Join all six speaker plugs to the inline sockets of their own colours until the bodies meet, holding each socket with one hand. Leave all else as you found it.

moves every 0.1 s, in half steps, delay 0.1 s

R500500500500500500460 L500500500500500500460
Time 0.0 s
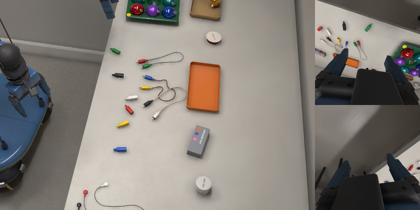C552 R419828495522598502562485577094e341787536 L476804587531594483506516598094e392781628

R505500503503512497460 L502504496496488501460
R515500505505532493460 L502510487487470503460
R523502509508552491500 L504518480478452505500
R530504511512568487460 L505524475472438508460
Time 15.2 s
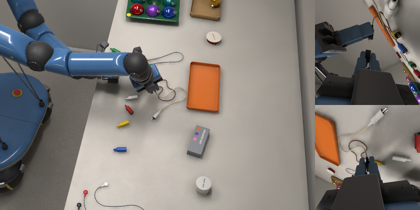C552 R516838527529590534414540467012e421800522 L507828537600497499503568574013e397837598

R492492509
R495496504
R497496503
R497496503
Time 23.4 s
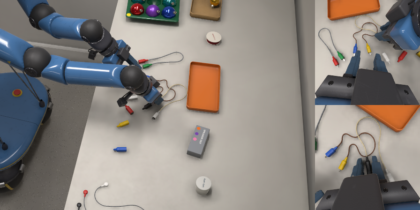C552 R519845521539586534565500424024e419804519 L500833536565576491465519408036e411823592

R479462426484502490500 L484512456484458519500
R480474415481504490500 L484510456484456519500
R481482406478506490500 L485508460486458514500
R479482405477504488500 L487508469491466511500
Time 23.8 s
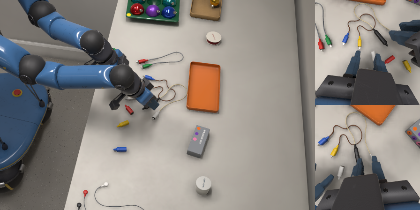C552 R515837506545586523563487423024e415809514 L496835527555583500493505400036e413811583

R481484416480504488500 L490504479494478508500
R486486431484504490500 L495500491
R491490452489502493500
hold
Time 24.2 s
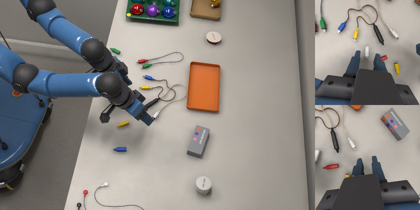C552 R511833485554584508558470425024e410814508 L494837522550586506511500401036e415801578

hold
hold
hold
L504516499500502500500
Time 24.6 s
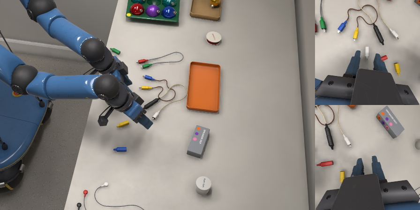C552 R511833485554584507558469425024e410814508 L495837522550587506511500401036e415801579

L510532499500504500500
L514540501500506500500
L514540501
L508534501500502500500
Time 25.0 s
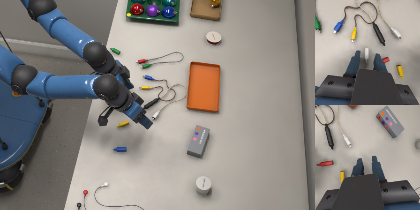C552 R511833484554584507558469425024e410814508 L497842522550587504508500400036e415802579

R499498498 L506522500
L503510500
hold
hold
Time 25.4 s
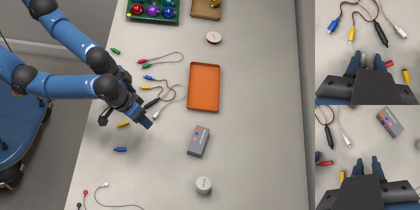C552 R511833484554584507558469425024e410814508 L498848522550587504507500400036e416801580

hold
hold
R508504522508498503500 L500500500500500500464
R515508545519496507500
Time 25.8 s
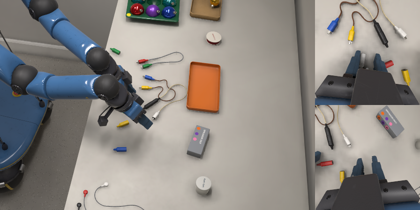C552 R511833484554584507558469425024e410814508 L498848522550587504507500400036e416801580

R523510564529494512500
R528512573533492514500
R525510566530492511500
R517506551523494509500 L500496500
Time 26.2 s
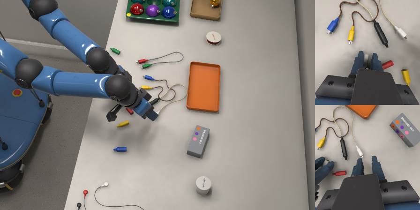C552 R516836497546585526563489423024e416805509 L498848522550587504507500400015e416801580

R508502528514496504500 L498482501
L498466501499504498500
L491466505500520497500
R500498500 L484470509500536494500
